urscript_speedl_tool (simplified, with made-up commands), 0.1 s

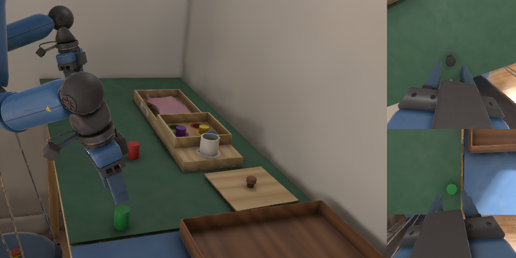R -108 477 761, 27 95 15, 50 0 -87, 48. L -323 473 1336, 24 97 -3, -17 1 -98, 46. Base. Camera 563, 4 39 92, 99 -11 0

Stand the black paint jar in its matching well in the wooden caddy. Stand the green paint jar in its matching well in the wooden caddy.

right: speedl(in_tool([-0.014, -0.005, 0.024, 0.00, 0.00, 0.00]), a=5)
right: rq_move(126)
left: speedl(in_tool([-0.019, -0.004, 0.033, 0.00, 0.00, 0.00]), a=5)
left: rq_move(130)
set_base([0.000, 0.000, 0.00])
